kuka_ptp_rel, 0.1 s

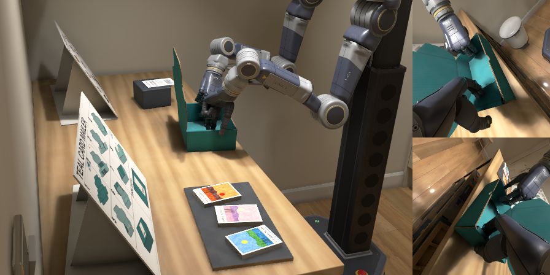R joints 3 17 -17 94 25 -77 -74, 504 -68 874, 40 -17 -90, 16 98 -11, 4, tips 15 35 124, 24 54 126, 6 54 125, -11 43 56, -22 42 51. L joints 10 28 -16 91 26 -93 -75, 524 145 908, 29 27 -92, -19 96 22, 50, tips 15 -15 124, 24 -81 126, 6 -79 125, -10 -40 66, -21 -39 60. Torso joints 630. Base. Camera 970 1481 1544, -27 -86 -43, -96 28 3

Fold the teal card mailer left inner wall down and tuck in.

R: GRIP(0.0)
L: PTP_REL {A1 0.28, A2 -0.18, A3 -0.36, A4 -0.20, A5 0.10, A6 0.35, A7 -2.00}
L: GRIP(41.4)
L: SET_thumb({thumb_x 0.1, thumb_y -1.8, thumb_z 0.0})
L: SET_index({index_x 0.0, index_y 1.0, index_z 0.1})
L: SET_middle({middle_x 0.0, middle_y 1.5, middle_z 0.0})
